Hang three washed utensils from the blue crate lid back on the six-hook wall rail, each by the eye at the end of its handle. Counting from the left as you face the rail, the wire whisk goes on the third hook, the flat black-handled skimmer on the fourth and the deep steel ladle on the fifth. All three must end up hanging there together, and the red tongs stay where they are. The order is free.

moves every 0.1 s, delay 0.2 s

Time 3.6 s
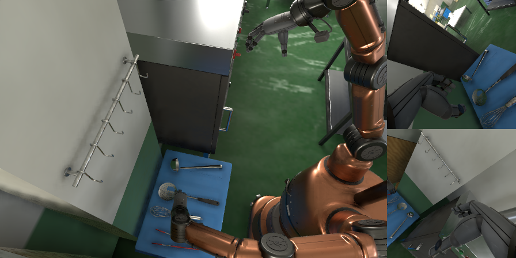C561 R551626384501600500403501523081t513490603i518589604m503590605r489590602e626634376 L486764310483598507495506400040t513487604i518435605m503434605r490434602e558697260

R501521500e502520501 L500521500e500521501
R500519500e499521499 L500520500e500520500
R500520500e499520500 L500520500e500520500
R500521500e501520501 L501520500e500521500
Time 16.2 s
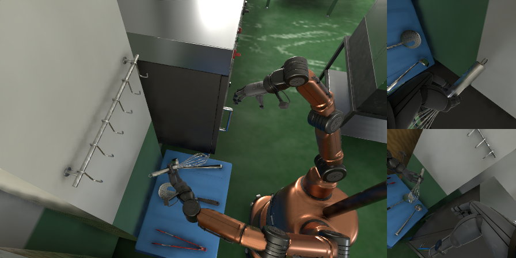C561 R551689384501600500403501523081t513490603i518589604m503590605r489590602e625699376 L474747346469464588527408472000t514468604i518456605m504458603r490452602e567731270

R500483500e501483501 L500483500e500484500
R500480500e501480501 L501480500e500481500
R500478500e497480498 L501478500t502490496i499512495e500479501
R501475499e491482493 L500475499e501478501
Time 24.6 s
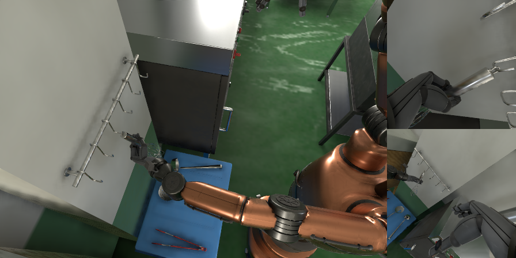C561 R551593384501600500403501523081t513490603i518589604m503590605r489590602e625603376 L453679345476482595582443510000t514468603i519459605m504458603r490453601e558667281

hold
hold
hold
Lt502495498i499506497
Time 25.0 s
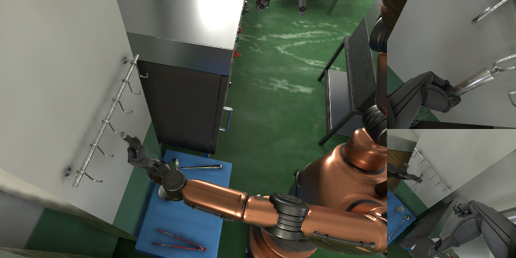C561 R551593384501600500403501523081t513490603i518589604m503590605r489590602e625603376 L451680343473492596583448519000t513468603i519459605m504458603r490453601e559664282

L501501500t500499500i500499500
Lt500502500i500497500m500498500r500498500
L500501500t500504500i500496500m500495500r500495500
L500500500t500512500i502482501m500487501r500489500
L501499499t500521501i500478501m500479502r500484501
L502499494t499516501i499479500m500484502r500487501
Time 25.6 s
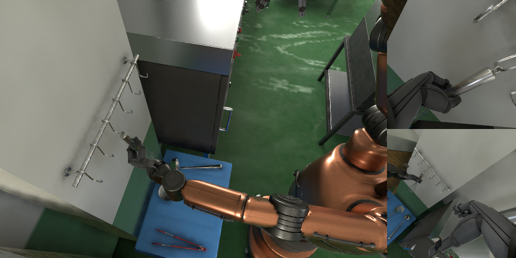C561 R551593384501600500403501523081t513490603i518589604m503590605r489590602e625603376 L451680342473492596583447519001t513470603i519457604m504456603r490451601e559665281

L504500489m499487501r500488500
L508502478i499495500
L514502469t500502500
L525501465m500498500r499499500
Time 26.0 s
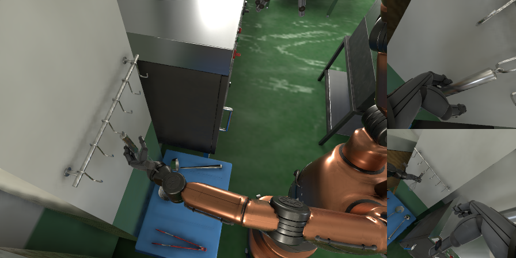C561 R551593385501600500403501523081t513490603i518589604m503590605r489590602e625603376 L452680340473492596583447519041t513488604i518433605m504436605r490434602e558662278

L535498467
L539488469
L539479470
L537474470
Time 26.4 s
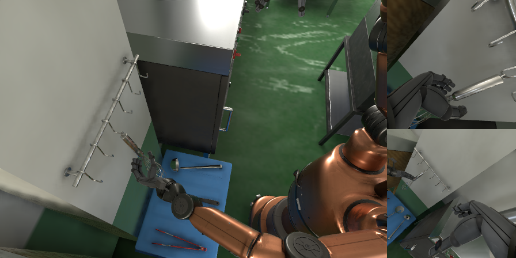C561 R551593384501600500403501523081t513490603i518589604m503590605r489590602e625603376 L462681326473492596583447519046t512490604i518432605m503432605r489430602e561656252

L535471471
L534469471
L533468470
L532467470
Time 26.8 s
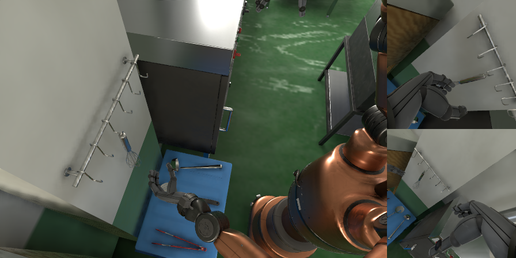C561 R551593384501600500403501523081t513490603i518589604m503590605r489590602e625603376 L478670313473492596583448519046t512490604i518432605m503432605r489431602e573648230

L531466471
L531466471
L531466472
L531466471
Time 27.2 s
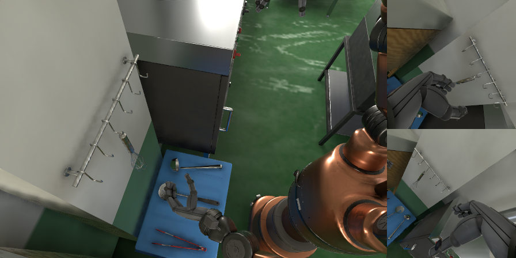C561 R551593384501600500403501523081t513490603i518589604m503590605r489590602e625603376 L492656300473492596583447519046t512490604i518432605m503432605r489431602e589632221

L531466471
L529469474
L525472477e536469524
L519477481e527473528
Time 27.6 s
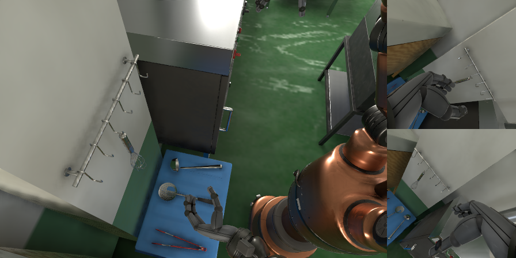C561 R551593384501600500403501523081t513490603i518589604m503590605r489590602e625603376 L505642287473492596583447519046t512490604i518432605m503432605r489431602e609615223

L514483487e518479529
L507491493e508489519
L502497497
hold
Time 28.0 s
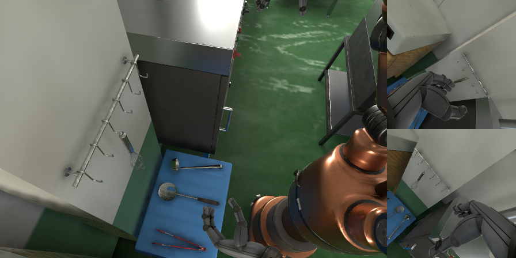C561 R551593384501600500403501523081t513490603i518589604m503590605r489590602e625603376 L515632279473492596583447519046t512490604i518432605m503432605r489431602e622603235

hold
hold
hold
Rm500499500
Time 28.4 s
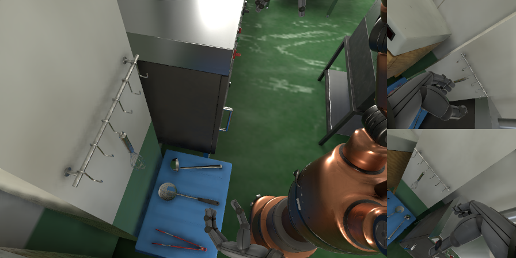C561 R551593384501600500403501523081t513490603i518589604m503590605r489590602e625603376 L515631279474492596583447518046t512490604i518432605m503432605r489431602e623602237

Ri498500500m500487500r500493501
Ri497500500m500460488r500468497
Ri496500500m501454471r501447475
Ri497500500m502465461r502456458
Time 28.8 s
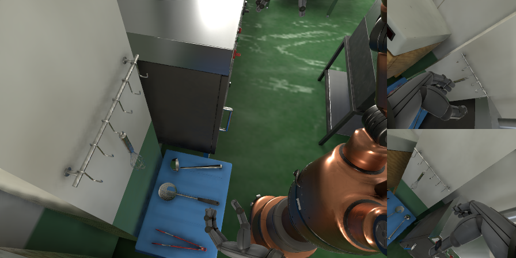C561 R551593384501600500403501523081t513490603i517589604m503586605r489588602e625603376 L515631279474492596583447518046t512490604i518432605m503432605r489431602e623602237

Rm502485470r501478462
Rm501496485
Rr501499494
Rm500500498r501500495
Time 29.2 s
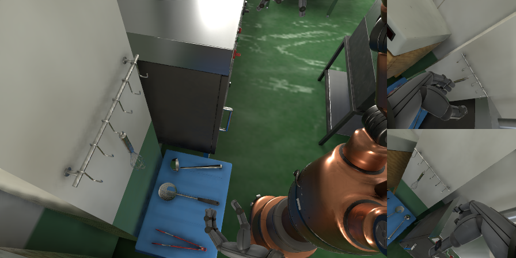C561 R551593384501600500403501523061t513490603i513589604m505537568r491534565e625603376 L515631279473492596583447518046t512490604i518432605m503432605r489431602e623602237

R496505499499502500500t500511501i500489501
R489514499499505499500
R480526498498509498500t500514501i500486501
R470538497496513497500t500512500i500487500
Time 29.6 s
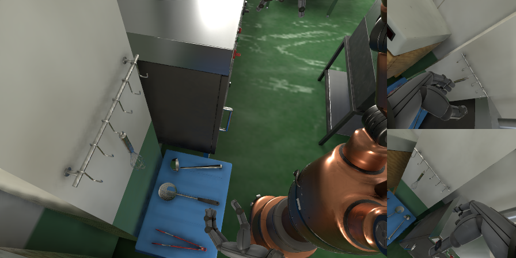C561 R550594384501600499403501524057t513492604i513586605m505537562r492533556e626603376 L515631279473492596583447518046t512490604i518432605m503432605r489431602e623602237

R466546497496516496500t500512500i500487500
R466549497496516496500t500507500i500494500
R469551497496515497500t500510499i500492499m500500499r500500499
R473552498497514498500t500502500i500497500m500499500r499500500
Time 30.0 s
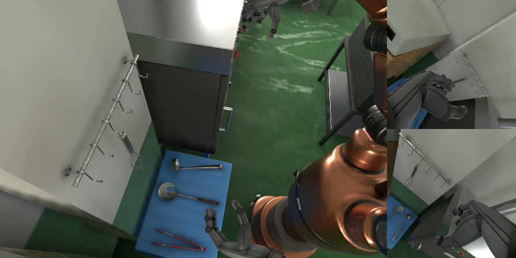C561 R539609383505600494409507541031t513509605i513568605m505537562r492533556e622605378 L515631279473492596583447518046t512490604i518432605m503432605r489431602e623602237

R476552499498514498500t500502500m500500501
R477553498498514498500t500507499i500492499m500500499r500501500
R478554498498513499500t501521495i502479494m500500498r500500498
R480555498498513499500t500500501i500502500m500500501r501500500e483514503
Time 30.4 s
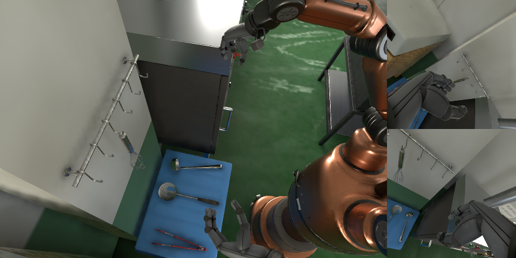C561 R527632382508599488421513560022t513515604i513562605m505536562r491533555e616609379 L515631279473492596583447518046t512490604i518432605m503432605r489431602e623602237

R483556499498513498500t500493501m500500501r500500501e482515503
R485556499498512498500r500500501e482516501
R487556499499512499500
R489557499499512499500
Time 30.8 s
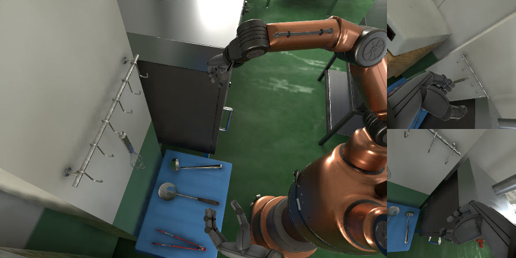C561 R518657381508598484435517574014t513521604i513558605m505536562r492534555e608615379 L515631279473492596583447518046t512490604i518432605m503432605r489431602e623602236

R492558499499511499500
R494558500499511499500
R496558500499511499500
R498558500499511499500
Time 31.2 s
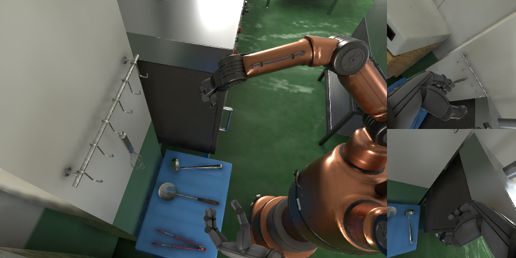C561 R513682380507598481450520584021t513516604i513562605m505536562r492534555e600623378 L515631279473492596583447518046t512490604i518432605m503432605r489431602e623602236

R500559500499511500500e484524500
R502559500499511500500
R505558500499511499500
R508557501499511499500
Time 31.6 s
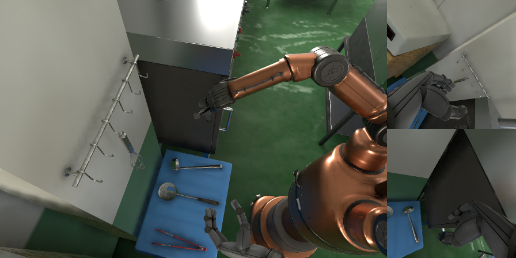C561 R512708380505598478465522591021t513516604i513562605m505536562r492534555e592632377 L515631279473492596583447518046t512490604i518432605m503432605r489431602e622602237

R510558501499511499500
R512558501500511499500
R513553501500511499500e489529499
R513546501499510499500
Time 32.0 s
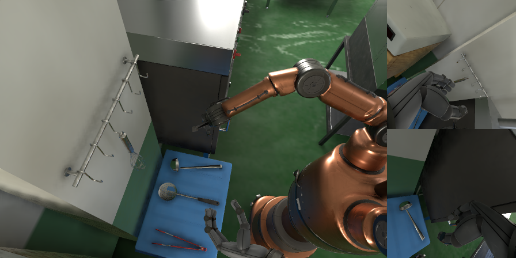C561 R515734380502597476481524595021t513516604i513562605m505536562r492534555e586644376 L515631279473492596583447518046t512490604i518432605m503432605r489431602e623602237

R511537501499508499500
R509527501500505499500
R506516501500503500500
R503506500
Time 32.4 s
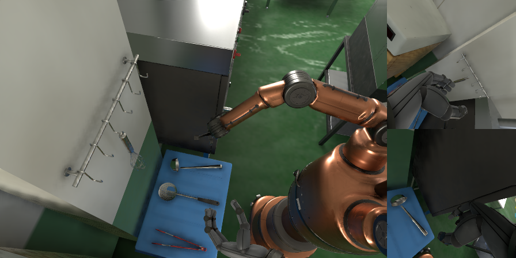C561 R520755381501597476496524597021t513516604i513562605m505536562r492534555e582655375 L515631279473492596583447518046t512490604i518432605m503432605r489431602e623602237

hold
hold
hold
hold
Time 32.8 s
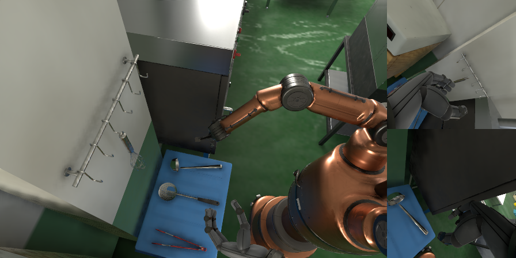C561 R522759381500597476498524597021t513516604i513562605m505536562r492534555e581658375 L515631279473492596583447518046t512490604i518432605m503432605r489431602e623602237

hold
R500502500 L500502500
R500506500e500507500 L501506500e500507499
R501511500e500512500 L501510500e500512501
R501515500e500516500 L500514501e500516502
R500517500e500519500 L500517501e500519501
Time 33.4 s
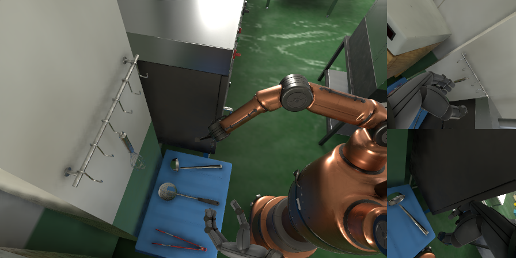C561 R521760381500597476498524597021t513516604i513562605m505536562r492534555e581659375 L515633279474492596583447518046t512490604i518432605m503432605r489431602e622603236

R500522500e500523500 L500522500e499522499
R500525500e499525500 L500526500e499523496
R500526500e499525499 L501526500e499523495
R501523500e499522499 L501522499e500522498
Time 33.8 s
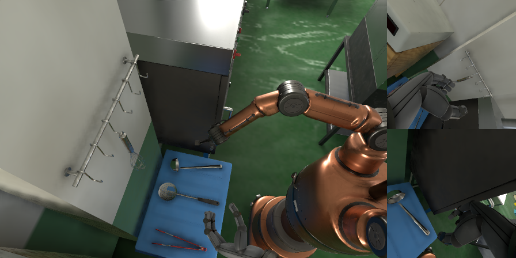C561 R521768381500597476498524597021t513516604i513562605m505536562r492534555e581667375 L515641279473492596583447518046t512490604i518432605m503432605r489431602e622611236

R501520500e500521500 L500520499e500521500
R500519500e500521500 L500519501500500501500e500521501
R500520500e500522500 L501520501e500521501
R500521500e500522500 L501521500e500521500
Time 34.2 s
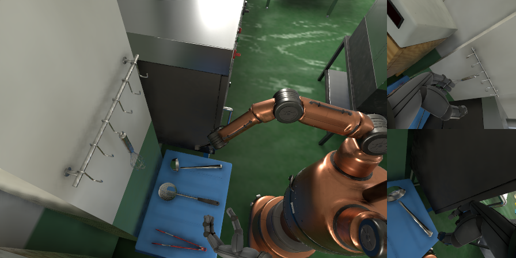C561 R521779381500597476498524597021t513516604i513562605m505536562r492534555e581677375 L515651278473492596583447518046t512490604i518432605m503432605r489431602e622621234

R500521500e500522500 L500522500e499521499
R501520500e500521500 L500521500e499521500
R501521500e500521500 L501520500e500521500
R500520500e500521500 L501519500e500520501
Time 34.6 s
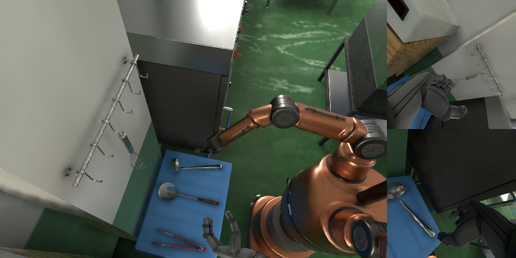C561 R521788381500597476498524597021t513516604i513562605m505536562r492534555e581687375 L515661279474492596583448518046t512490604i518432605m503432605r489431602e622630234

R500520500e500521499 L500520500e500521500
R500521500e500522499 L500521500e499522499
R500520500e500521500 L500520499e500521501
R500519500e500521500 L501520500e500520501
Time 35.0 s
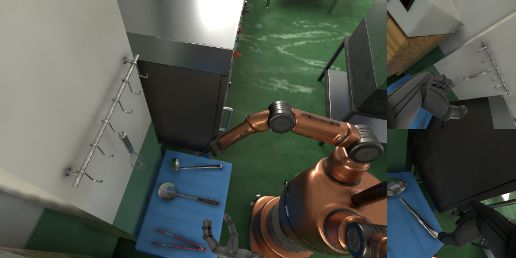C561 R521797381500597476498524597021t513516604i513562605m505536562r492534555e581696375 L515670279474492596583448518046t512490604i518432605m503432605r489431602e622640234

R501520500e500521500 L501520500e500520500
R501520500e500521500 L500520500e500520500
R501520500e500520500 L500519500e500520501
R500520500e500521500 L500520500e500520500
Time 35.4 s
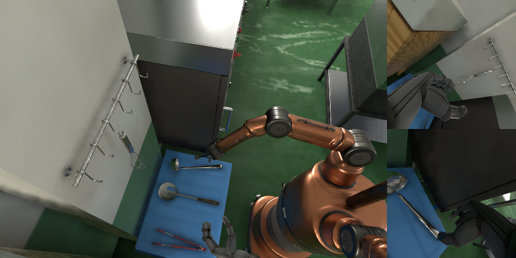C561 R521807381500597476498524597021t513516604i513562605m505536562r492534555e581705375 L515679279474492596583448518046t512490604i518432605m503432605r489431602e622649235

R500520500e500521500 L501520500e500520499
R500519500e500520500 L501519500e500520500
R500519500e500520500 L500520500e500520501
R500519500e500520500 L500520500e500520501
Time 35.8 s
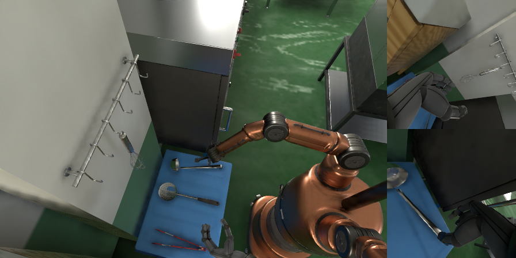C561 R521816381500597476498524597021t513516604i513562605m505536562r492534555e581714375 L515688279474492596583448518046t512490604i518432605m503432605r489431602e622658234

R501518500e500519500 L500518500e501519502
R501514500e501516500 L501513500e501517506
R500509500e501511500 L501509500e501512505
R500504500e500506500 L501505500e500506502
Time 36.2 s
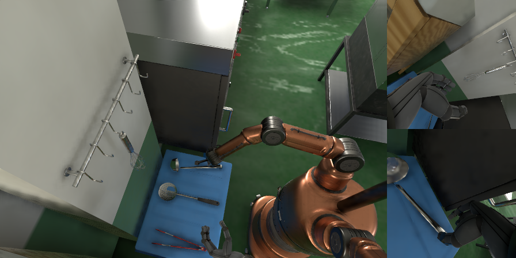C561 R521824381500597476498524597021t513516604i513562605m505536562r492534555e581722375 L515696279474492596583448518046t512490604i518432605m503432605r489431602e622666235

R500501500
hold
hold
hold
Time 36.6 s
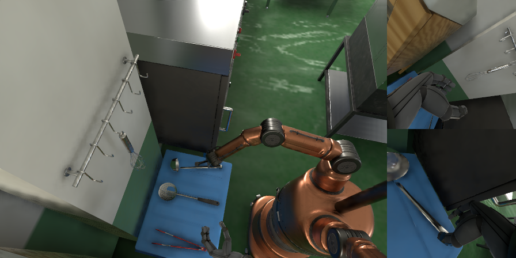C561 R521826381500597476498524597021t513516604i513562605m505536562r492534555e581725375 L515699279474492596583448518046t512490604i518432605m503432605r489431602e623670237

R500509500500501500500
R501519500
R501527500500501500500
R500529501
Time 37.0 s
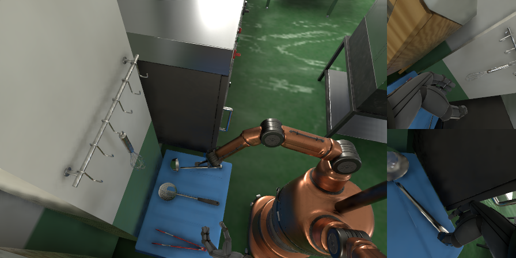C561 R521828381500597476499524597021t513516604i513562605m505536562r492534555e581727375 L515699279474492596583448518046t512490604i518432605m503432605r489431602e623670236

R500528501
R500523500
R501515499
R501509500
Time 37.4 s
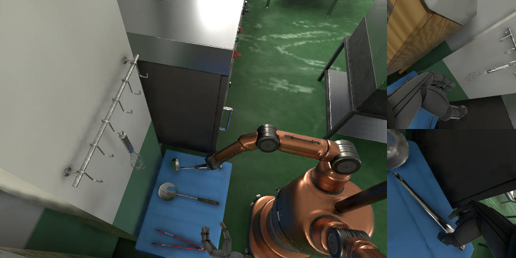C561 R522840381500597476500524597021t513516604i513562605m505536562r492534555e579737373 L515699279474492596583448518046t512490604i518432605m503432605r489431602e623670236

R500504500
hold
R500501500
Ri499501500
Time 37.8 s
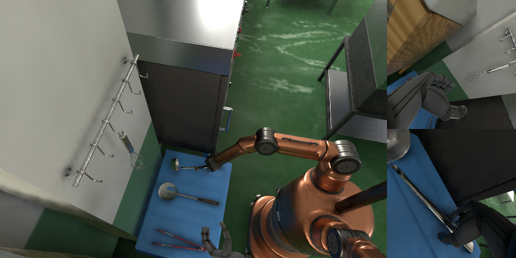C561 R522845381500597476500524597021t513516604i513562605m505536562r492534555e579741372 L515699279474492596583448518046t512490604i518432605m503432605r489431602e623670236

hold
R500502500
R501503500i500501501
hold
Ri500502501
hold
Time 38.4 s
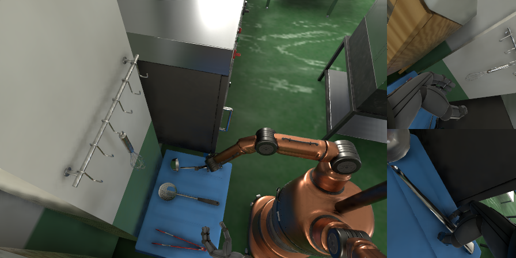C561 R521845381499597476500524597020t513516604i513561605m505536562r492534555e579741372 L515699278474492596583448518046t512490604i518432605m503432605r489431602e623670236

Ri500503500
Rt500506500i500496500
R501502499t500511500
R501500499
Rt500504500i500495500
R500499500t500502500i500495500
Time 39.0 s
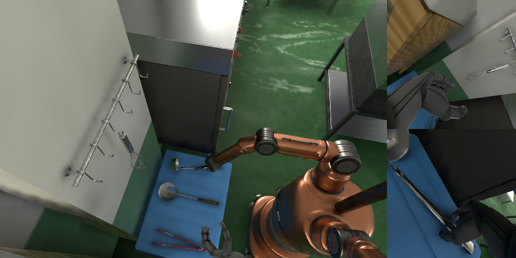C561 R522845381500597476500524597012t513523604i513558605m505536562r492534555e579741372 L515699279474492596583448518046t512490604i518432605m503432605r489431602e623670236

R500499500t500499500i500499500
Rt500509498i501492498m500500499r500500499
Rt500499500i500499500m500500501r500500501
Rt500507498i501491498m500500499r500500499
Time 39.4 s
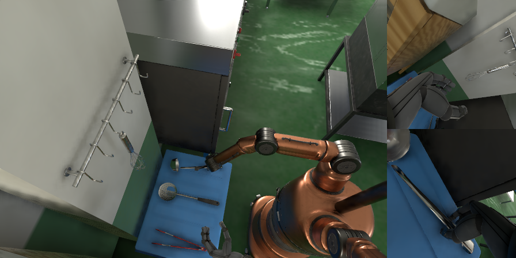C561 R522845381500597476500524597007t513525604i513554605m505536562r492534555e579741372 L515699279474492596583448518046t512490604i518432605m503432605r489431602e623670236

Rt501513495i502486495m500500497r500500497
Rt501514495i502486495m500500497r500500497
R500498500t501509497i501493497m500500497r500500498
R500497500t500502500i500499500m500500497r500500498
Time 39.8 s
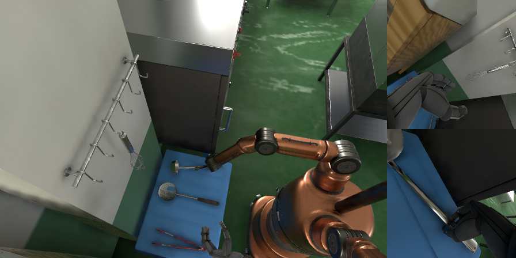C561 R522845381500597476500524597000t513534602i514544603m505536560r492534553e579741372 L515699279474492596583448518046t512490604i518432605m503432605r489431602e623670236

R500496500t500499501i499502501r500500498
R500496500t500498501i499503501m500500497r500500498
Rt500497501i499503501r500501498
Rt500496501i499505501m500500499
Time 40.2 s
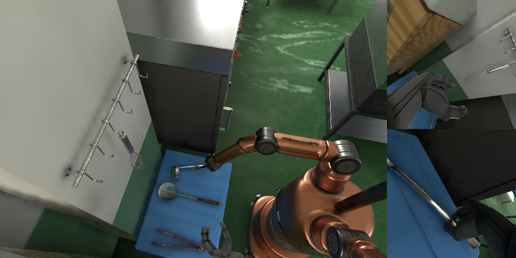C561 R522844381500597476500524597000t513535602i514543603m505537557r492534551e579740372 L515699279474492596583448518046t512490604i518432605m503432605r489431602e623670236

Rt500493502i499508502m500500506r500500505
Ri499506502r500499505
Rr500499505
Rt499504500i500497500m500500503r500500502
